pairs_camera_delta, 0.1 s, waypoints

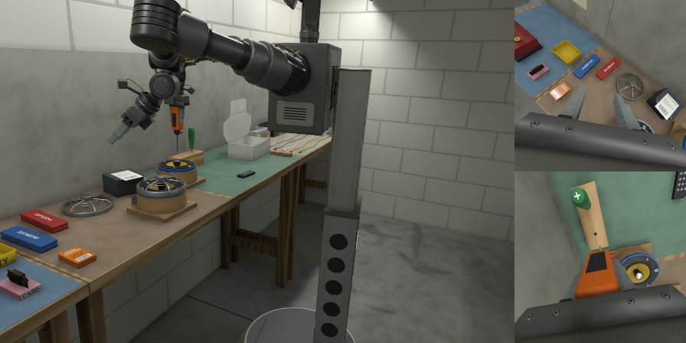R -369 -234 1725, -5 95 30, 88 18 -44, 42. L -407 -99 1075, -73 67 17, -4 -29 96, 50. Base. Camera 531, 3 -96 -29

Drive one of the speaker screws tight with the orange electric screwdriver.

R: position x=-19 y=+5 z=-101 rotation rx=-0.4 ry=+3.4 rz=+1.1 grip=-12 | L: position x=+1 y=+0 z=-2 rotation rx=+0.2 ry=+0.8 rz=-0.1 | base forward=+0 left=+0 turn_left=+0.0
